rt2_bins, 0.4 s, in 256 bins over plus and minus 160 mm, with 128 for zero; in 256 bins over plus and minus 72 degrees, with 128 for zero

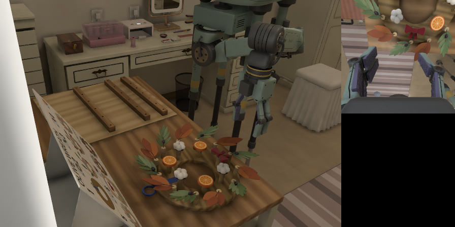R 586 407 199, 3 2 -100, -22 -97 -2, 80. Base. Camera 1293 722 672, -65 -55 -52, -67 74 5

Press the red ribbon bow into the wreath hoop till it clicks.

0 120 126 128 128 129 127 84 128 128 128
